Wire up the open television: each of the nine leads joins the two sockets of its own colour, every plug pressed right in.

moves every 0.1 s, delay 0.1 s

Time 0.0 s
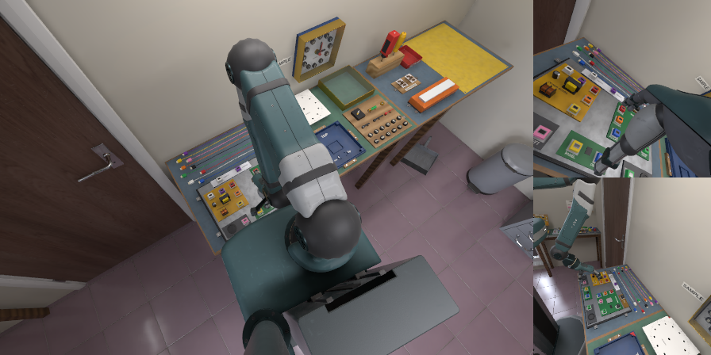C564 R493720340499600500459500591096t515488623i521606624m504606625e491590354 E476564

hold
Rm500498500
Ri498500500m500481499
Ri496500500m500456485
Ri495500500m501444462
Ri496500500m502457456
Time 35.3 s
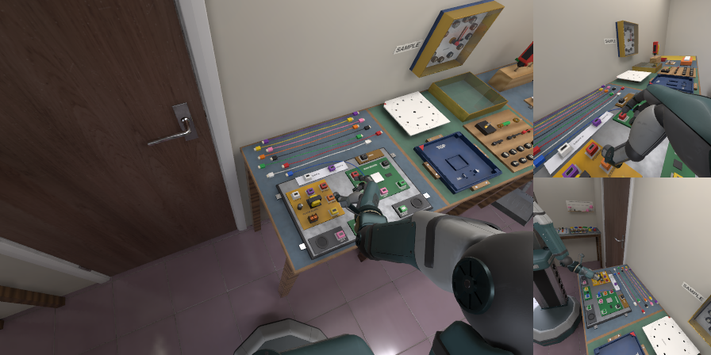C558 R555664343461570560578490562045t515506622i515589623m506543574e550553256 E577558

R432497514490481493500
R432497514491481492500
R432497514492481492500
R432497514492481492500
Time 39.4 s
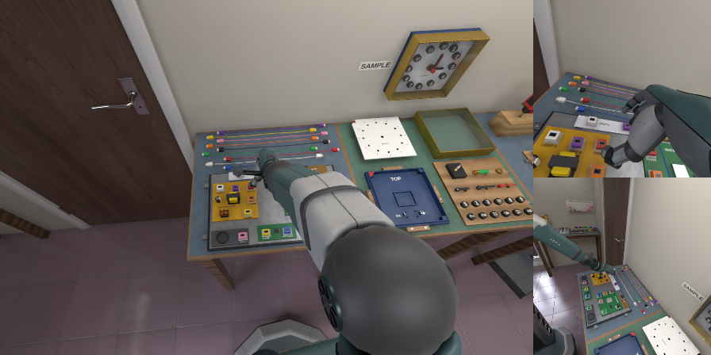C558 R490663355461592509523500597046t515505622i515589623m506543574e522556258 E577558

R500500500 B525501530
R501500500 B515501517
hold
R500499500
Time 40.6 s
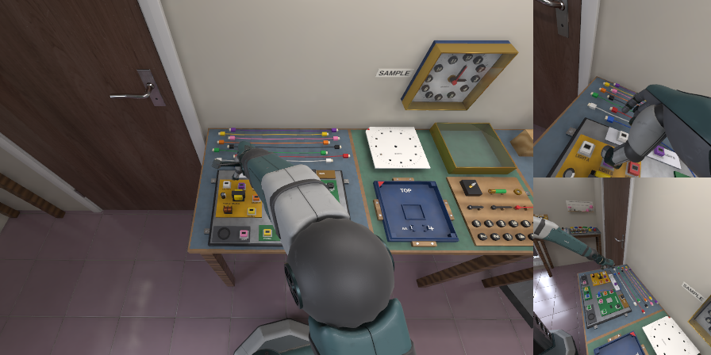C558 R472666364465593504511500599046t515505622i515589623m506543574e516565263 E577558

R436509529500489497500
R440508527501490497500
R453506520501492498500
R468504513501495499500
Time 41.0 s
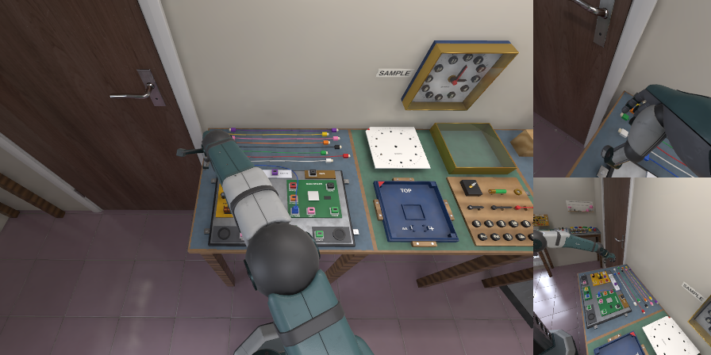C558 R445670376470595498494501600046t515505622i515589623m506543574e502594272 E577558

R483502507501497500500
hold
hold
hold
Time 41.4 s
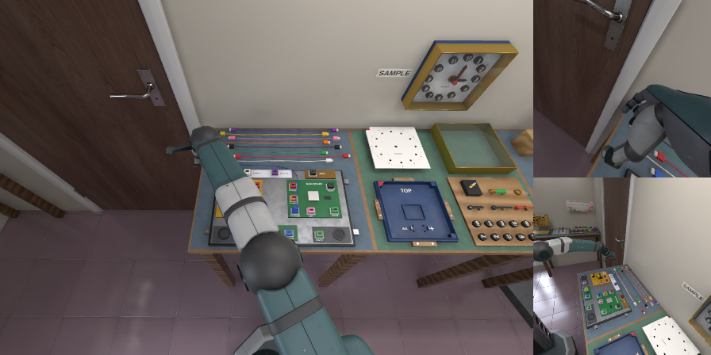C558 R440671378471596497491500600046t515505622i515589623m506543574e500602273 E577558

R514501504502501501500
R529504508504503501500
R543506512505504501500
R550507515506505500500
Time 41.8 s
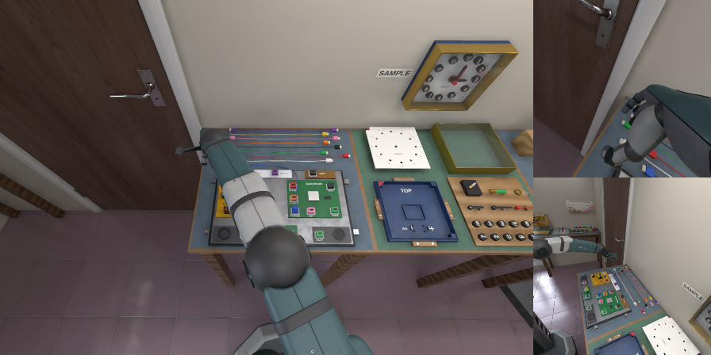C558 R450672381470595503495495600046t515505622i515589623m506543574e504596274 E577558

R554508516507506500500
R554509516507506500500
R544513513505505500500
R532517509504504500500
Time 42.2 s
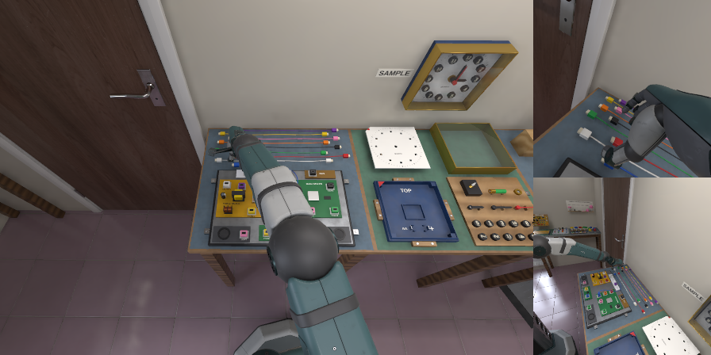C558 R470675387470594514502486599046t515505622i515589623m506543574e511592276 E577558

R518519505
R507517502
R501512500
R499508499
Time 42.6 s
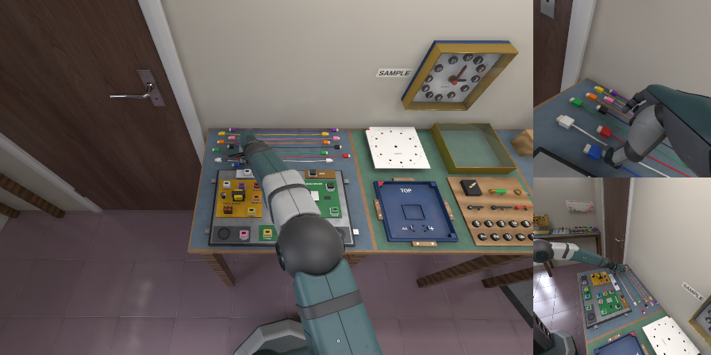C558 R476683389470594517505484599046t515505622i515589623m506543574e515596277 E577558

R494505498500499500500
R487505498500498500500t499499501
R483505497500497500500
R482505496500497500500
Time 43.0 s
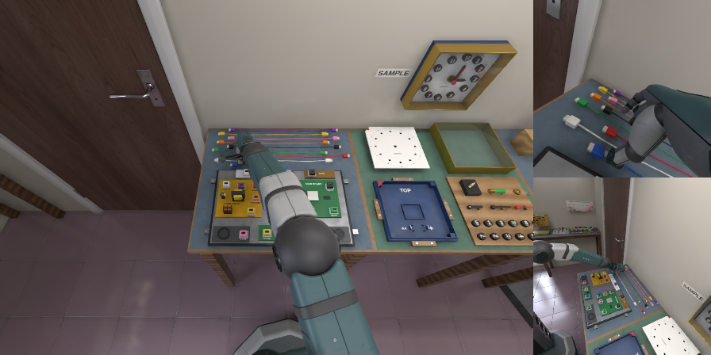C558 R472683389470594516503484599044t512507622i515589623m506543574e513597278 E577558

R484506496500497500500
R483506496t502497500
R483502497501498500500t500499500
R484499496501497500500
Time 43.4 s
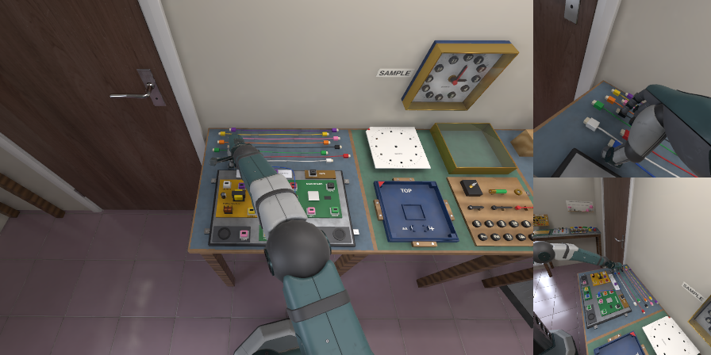C558 R464685386470594514499484599047t514504622i515589623m506543574e510600277 E577558

R483498496t501501500
R482499496500498500500t500501500
R482500496500498500500
R483500496500498500500
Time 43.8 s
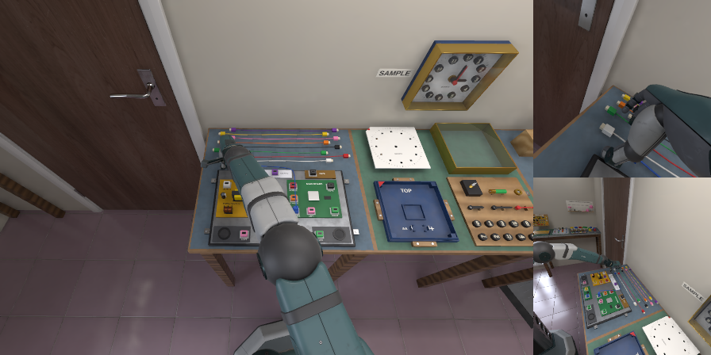C558 R458684385469594514495484599046t514505622i515589623m506543574e508601276 E577558

R483500496500498500500
R484498496500498500500t500500498i500496495
R491493496t502506491i501488484
R498487497t502510484i501489485
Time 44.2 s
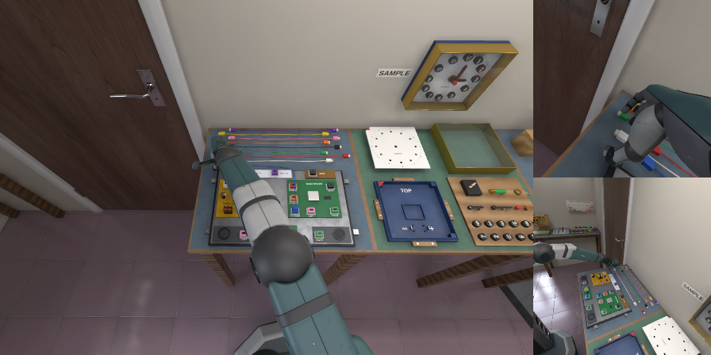C558 R451684384469594513492484598043t514507621i515586621m506543574e505603275 E577558

R502489494498501500500t502510486i501491490
R504494490496502500500t501509492i501491498
R506497489494503500500t501509498i501489500
R507499488494503500500t501505499i500499499
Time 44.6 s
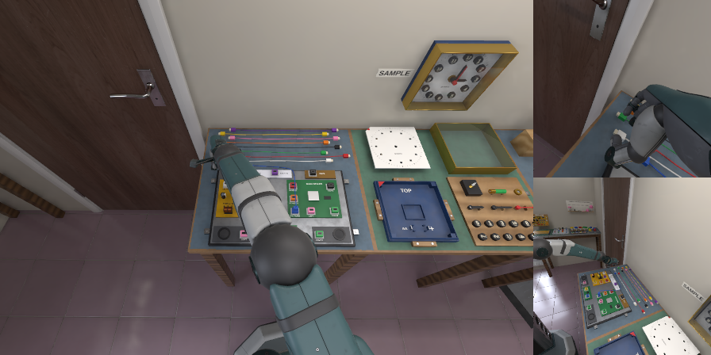C558 R452680381469595509494488599023t516519607i517572608m506543574e505597274 E577558

R506499488494503500500t501507498i501495497m500500498
R506499489495503500500t501505500i501497500m500500501
R505499490495502500500t500499500i501494499m500500499
R504499492496502500500t500506498i502489497m500500498
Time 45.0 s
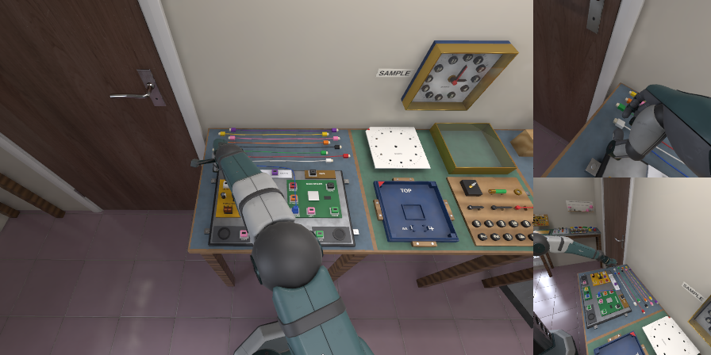C558 R455680376468595503498496600012t517527606i518566607m506543573e506592273 E577558

Rt500502500i500500501m500500501
Rt500504499i500497500m500500501
R501500500t500499501i498505502m500500502
Rt500499501i499503501
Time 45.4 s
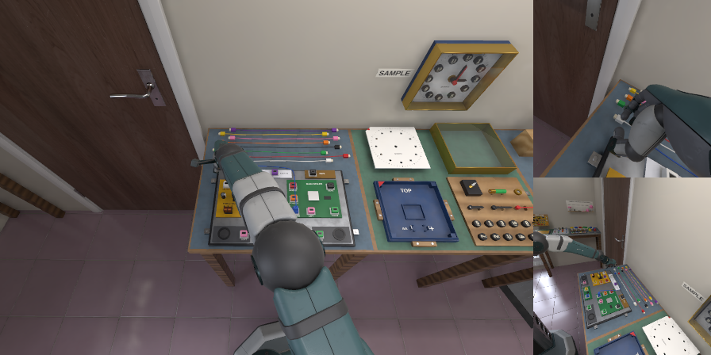C558 R456680374468595501500499600008t517530605i518562607m506543574e506590273 E577558

Rt500494501i499508501
R504499501t498485505i497518506
R508498502500500499500t498482512i498521515
R514497503500500498500t498481515
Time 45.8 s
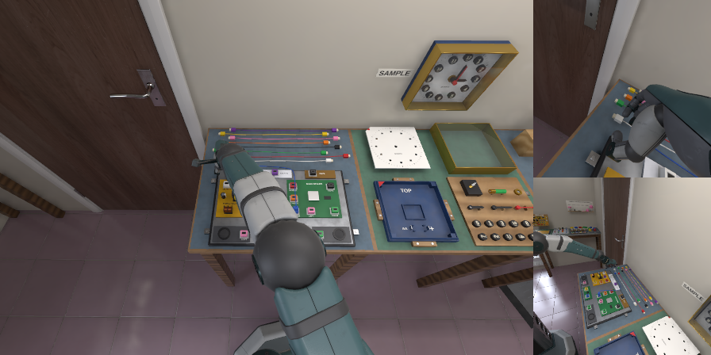C558 R457680374469595501500499600023t517521609i516574611m506543574e506590273 E577558

R518496504500500498500
R519496504500500498500i500503502
R520497504500500497500
R520497505
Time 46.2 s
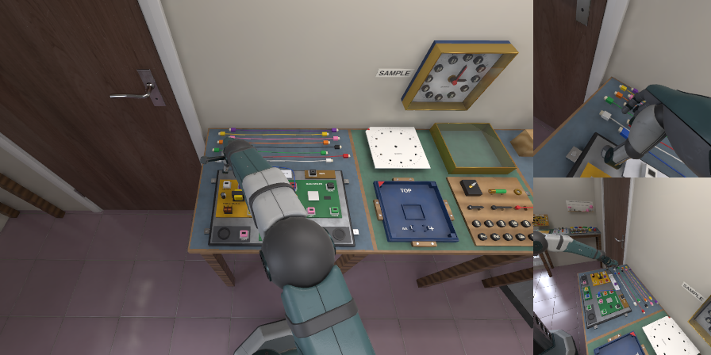C558 R464678376472596501500499600045t515505622i515587623m506543574e509588273 E577558

R520496505500500498500
R520496505499500497500
R520496505
R516497504500500498500
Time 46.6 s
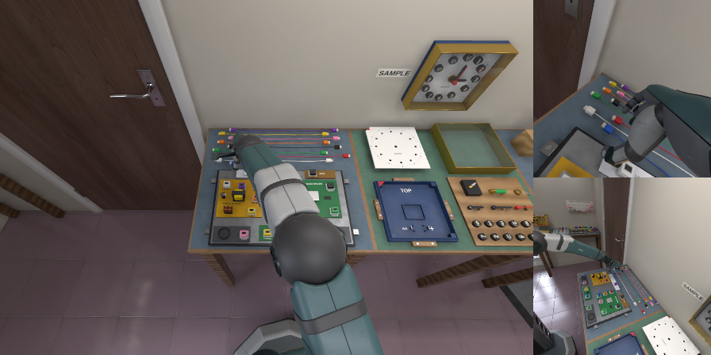C558 R473677378476597500500500600045t515505622i515588623m506543574e513586274 E577558

R511498503500500499500
R507499501
hold
R501500500500500500500
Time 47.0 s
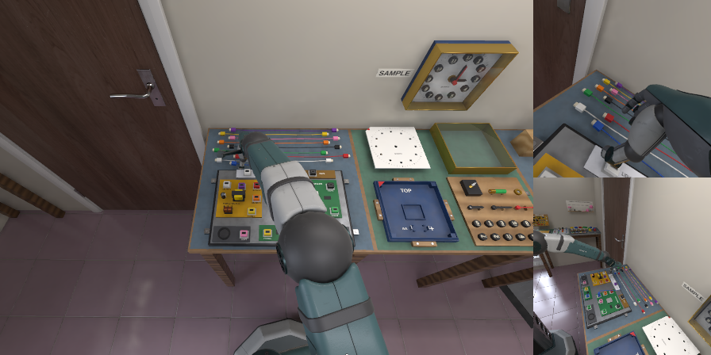C558 R477676379477597501500500600045t515505622i515588623m506543574e515586274 E577558

R500500500
R499500500
R496500498498503503500
R491502497496507505500
R487503496494510507500
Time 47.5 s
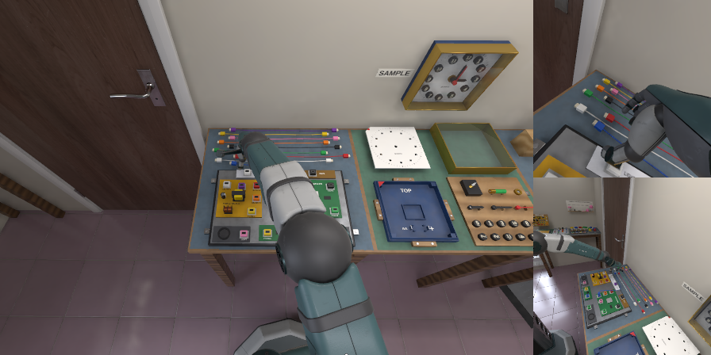C558 R476676379475597499504502600045t515505622i515588623m506543574e514586275 E577558

R485503495493512509500
R484503494492513509500
R483504494492513509500
R483504494492513509500
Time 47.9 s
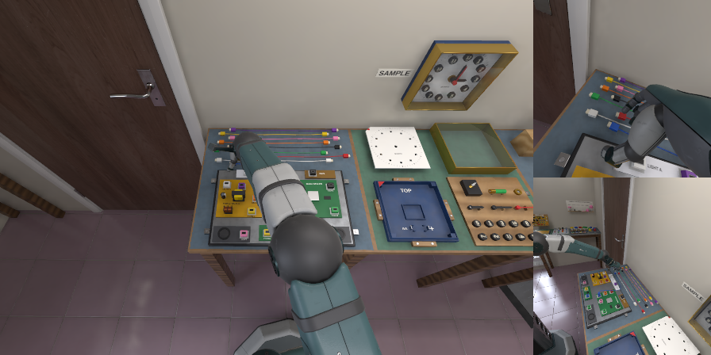C558 R468678376461592494522516596045t515505622i515588623m506543574e511589275 E577558

R484504494493513508500
R485505494493512507500
R486507495494511506500
R491510497496507504500
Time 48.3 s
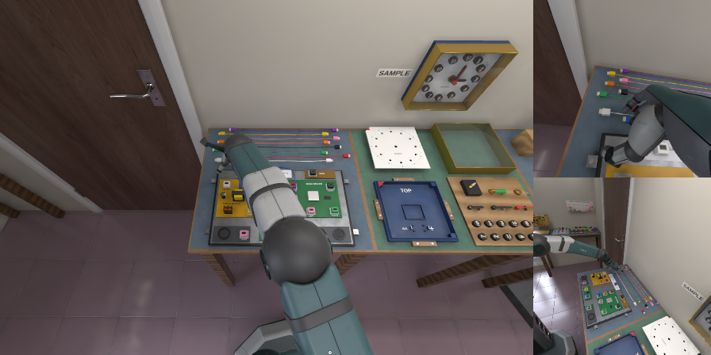C558 R461680374451587493535527590045t515505622i515588623m506543574e509591275 E577558

R496512499
R499510501
R500506503
R501502509500501500500
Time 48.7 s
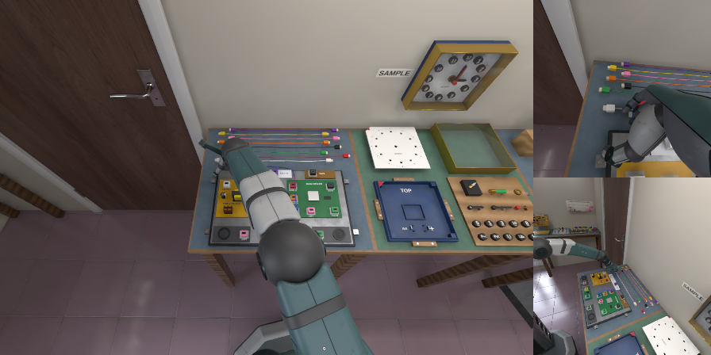C558 R460684374448585493538530587045t515505622i515588623m506543574e508595275 E577558

R502501514
R501500516500501500500i500503501
R501497513500501500500
R503492503i500504500
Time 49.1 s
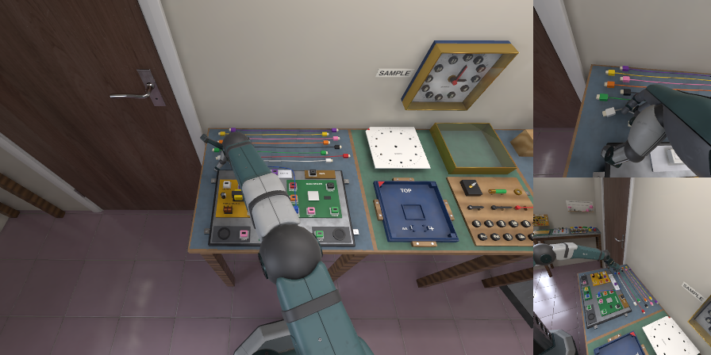C558 R460684380448585494539530587045t515505622i515587623m506543574e508603277 E577558

R504489492
R507490480i500500499
R510496474i500499500
R511501474t499500500
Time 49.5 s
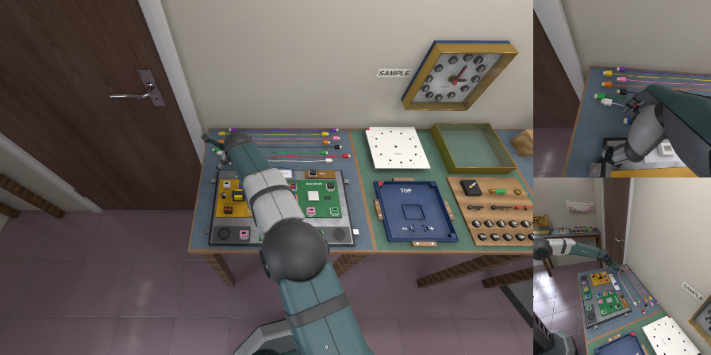C558 R463680375448585494540530587046t515505622i515589623m506543574e509596276 E577558

R509504479
R504507488
R501509497
R500507504
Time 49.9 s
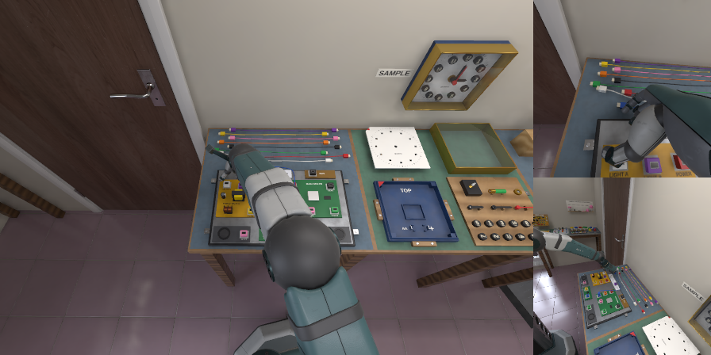C558 R465683368448585494540530587046t514505622i515589623m506543574e510585273 E577558

R501501509500501500500t501501498i500496495
R501494508t502508491i501489484
R502489506501499499500t502511484i501489485
R506489508504495497500t501511486i501491490
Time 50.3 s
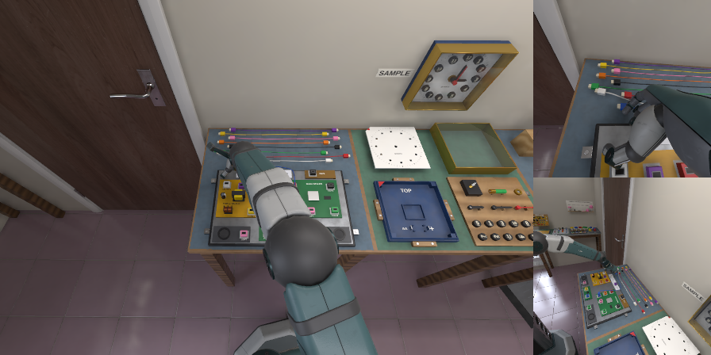C558 R466682371448585495540530587036t516510618i516579613m506543574e510588274 E577558

R509493511507491495500t500509492i501491498
R512497514509489494500t500508498i501489500
R513499515510488493500t500505499i500499499
R513499515511488493500t501508498i501495497m500500498
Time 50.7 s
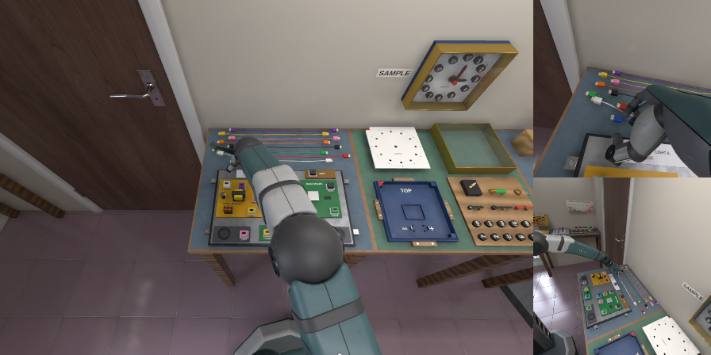C558 R470680376455589497530518594019t516522607i517568608m506543574e512588274 E577558

R512499514510489492500t501506500i500497500m500500501
R511499513509491493500t500499499i501494499m500500499
R509500510507493494500t501505498i502489497m500500498
R505500505504496497500t501501500i500500501m500500501
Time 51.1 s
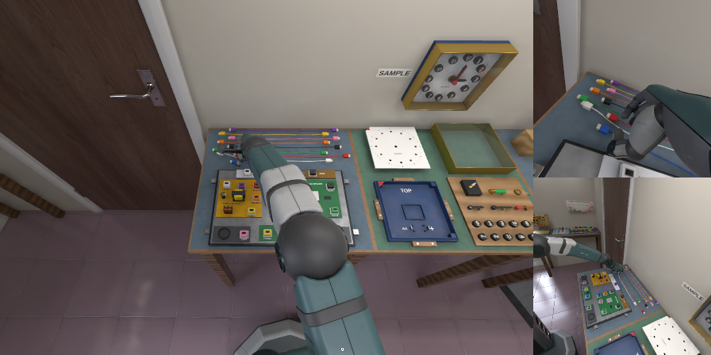C558 R475680382465594504516502599013t517526606i518564607m506543573e514590276 E577558

hold
Rt500500501
R500500500500500500500t500500501
hold
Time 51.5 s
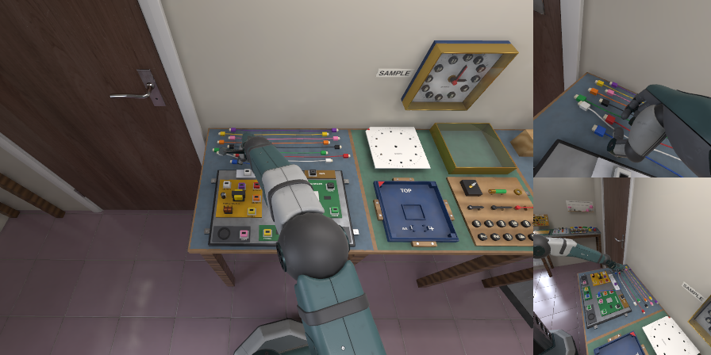C558 R476680383467594505514500599010t518529606i518565608m506543575e515590276 E577558

R499500500t500501500i500499499
R491505499499498499500t500503498i501496498m500500499
R483511499497497499500t500501500i500499500
R480518500497497499500t500505498i500496498m500500498
R483522500497497499500t501509497i501492497m500500497
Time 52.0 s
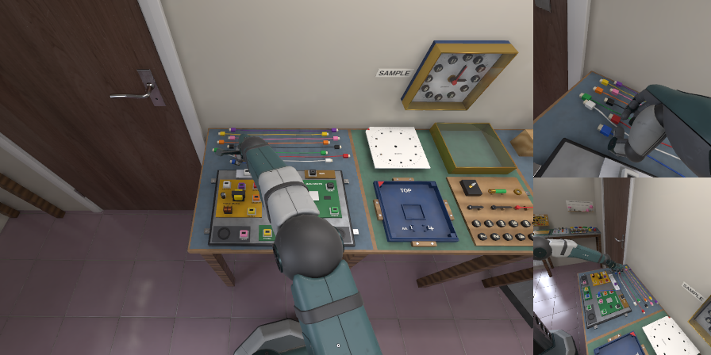C558 R472682383468595502511502599007t518531605i518563607m506543574e513594277 E577558

R491519499t500499501i500500501m500500501
R499512499500500500500t500497502
R505506499
R508507498500501500500t499496502i499504502
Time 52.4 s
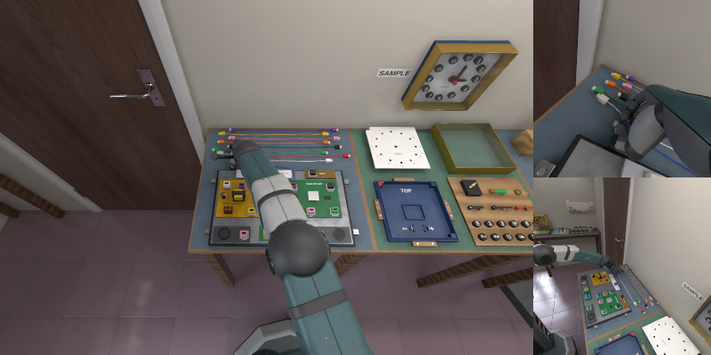C558 R468689383469595499509504600002t518534605i518560607m506543573e511602278 E577558

R507509498499501500500i499503501
R504510498
Rt498496502i499503501
Rt498496503i499503502
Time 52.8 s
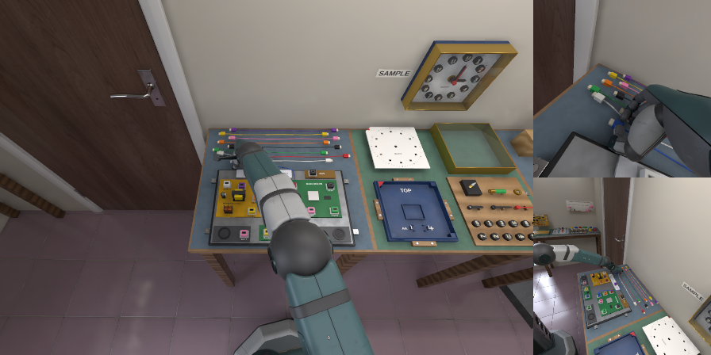C558 R470689383468595501510503599005t519532605i518562607m506543574e512601278 E577558

Rt497496503
R500510498t498498502
Ri498504503
hold
R500507497t499500500
R500500497i498505504
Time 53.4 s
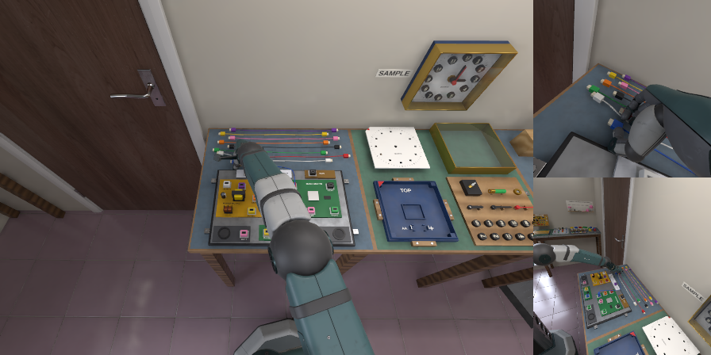C558 R471689383468595501510502599007t517530607i518562606m506543574e512601278 E577558

R500492498t498490500i497514503
R500487501500500500500t495478505i495529507
R501486503502499500500t495469512i497528512
R502492504504499500500t498479513i499513510
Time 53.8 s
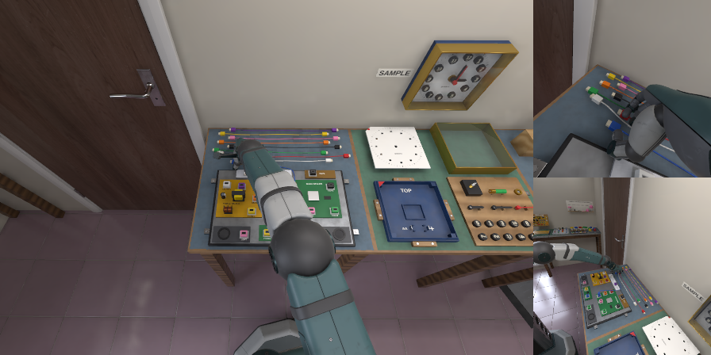C558 R471685383469595501510503599030t515517610i514582614m506543574e512598277 E577558

R503497505504498499500t501492509i501502507
R503498505504498499500t502502504i502496503
R503498505505499499500t500504501i501498501
R503498505505499500500t500502500
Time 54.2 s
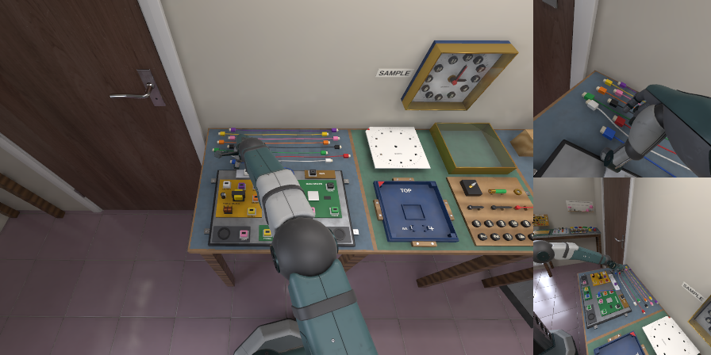C558 R472684385470595505508498600049t515503622i515590623m506543574e513598277 E577558

R503498506505499499500
R503498506504498499500t499499500
R503499505504498499500
R503502504504499499500
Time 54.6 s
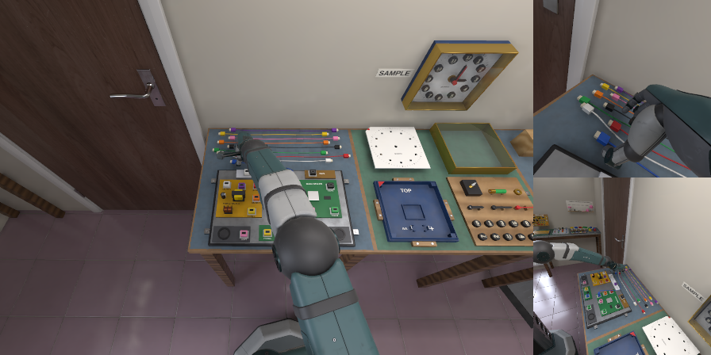C558 R473683388470595510505491599046t514505622i515589623m506543574e514598278 E577558

R503505503504499500500
R501510502t501500500
R500512501
R499511500t500501500
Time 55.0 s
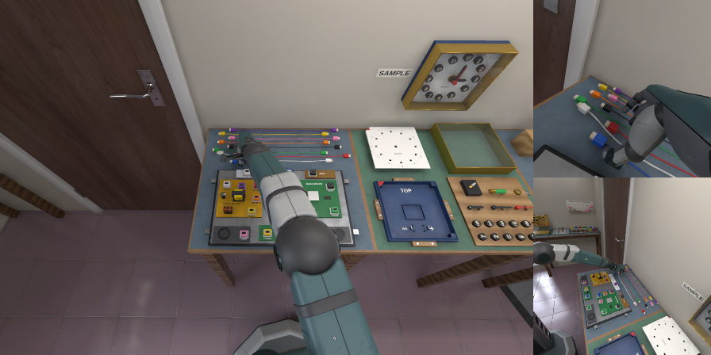C558 R474685390471595515504486599046t514504622i515589623m506543574e514600278 E577558

R496512502
R490512505500499500500
R486512508501498500500t502501501
R484513510501498500500
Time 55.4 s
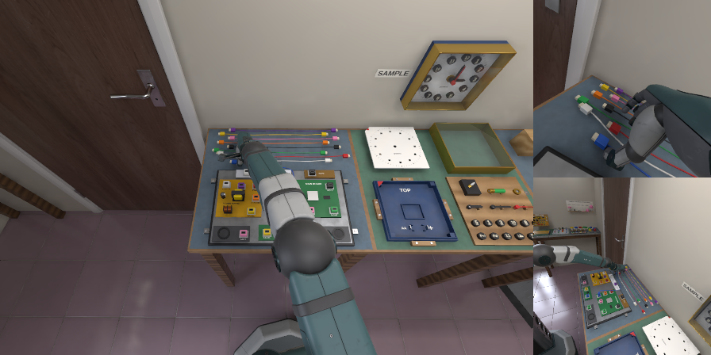C558 R472685391471595513503487599046t510505621i515589623m506543574e513603279 E577558

R486511509t506504498i500494492
R491505506t508510490i501488485
R496499502501501502500t507511485i501489486
R501494498500502502500t503510487i501491492
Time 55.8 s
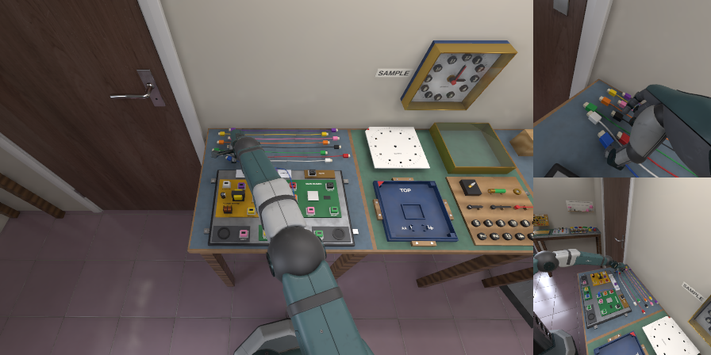C558 R467686392471595511501488599038t513509619i516581616m506543574e511611279 E577558

R504491493498503503500t501509493i501491498
R504494491496504503500t501508498i501489500
R503497490495505503500t501510499i500495500
R504497489494505503500t501507500i500498500
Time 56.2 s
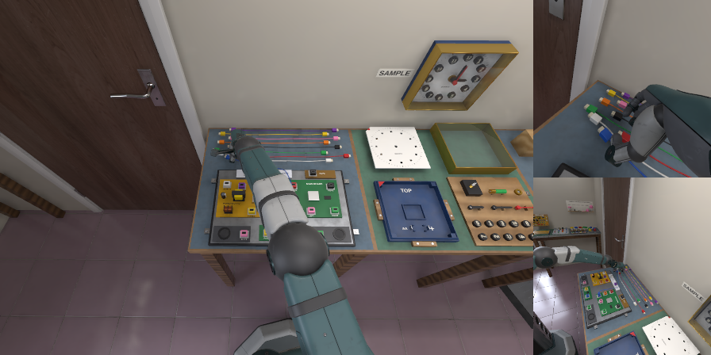C558 R467683390468594510505491599020t516521607i517569608m506543574e511605278 E577558

R504497490494504502500t500501499i501496498m500500499
R503497492495503501500t500499500i500498500m500501500
R502499494497503501500t500501500
R501498497
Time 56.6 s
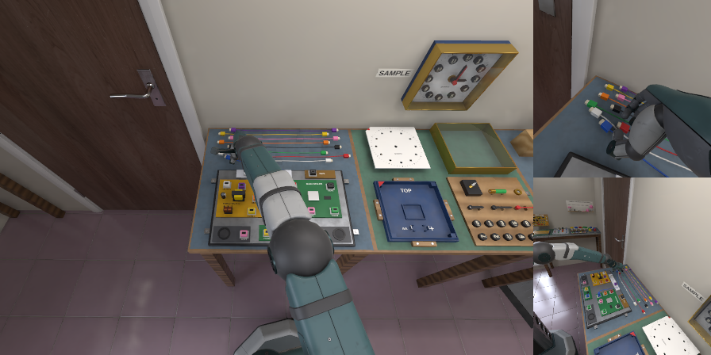C558 R469682385466594504512500599013t517526606i518565607m506544574e512598277 E577558

R500500498499500500500t500505498i501494498m500500499
Rt500499500i500499500m500499500
R500500500500500500500t500501500i500501500
R499500499t499491501i498511501m500500501
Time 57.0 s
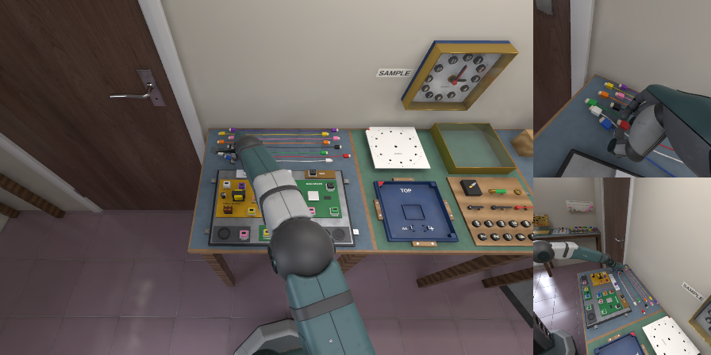C558 R469682385465594503513501599009t517529606i518562607m506544574e512598277 E577558

R496500497499501501500t498485506i497521509
R492501495498502502500t498481513i497523515
R489501493498502503500t499483514i499516513
R487501492497503503500
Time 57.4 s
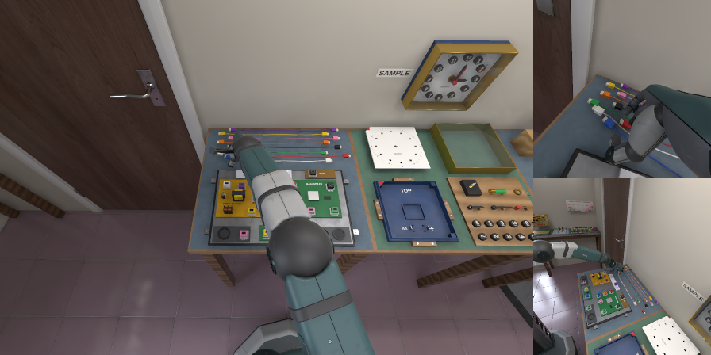C558 R467682384464593503514503599032t516516612i515582617m506543575e511598277 E577558

R487501491497503503500t500495504
R486501491497503503500
R486501491497503503500
R486501491497503503500
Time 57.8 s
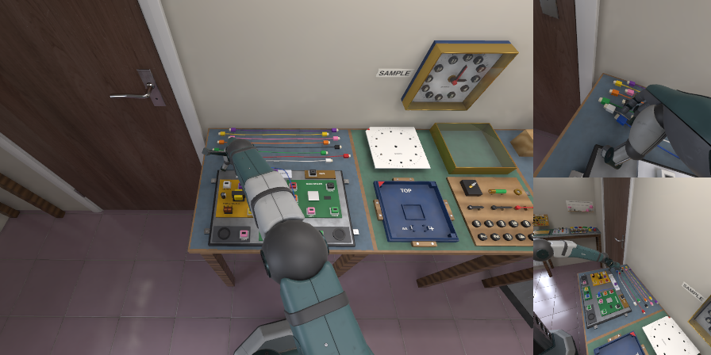C558 R461683380459591500518508598046t515505622i515589623m506544575e509597276 E577558

R486501491497503503500
R487501492497503503500
R491502494498502502500
R496503497499501501500
